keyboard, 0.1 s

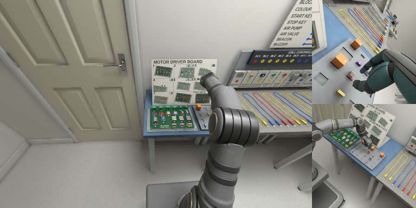R 352 469 492, 0 100 0, 100 0 3, 11, tips 13 23 104, 13 56 105, 6 37 63. Base. Camera 550, 0 67 74, 100 0 0

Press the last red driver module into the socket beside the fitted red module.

> d1 f5 x1
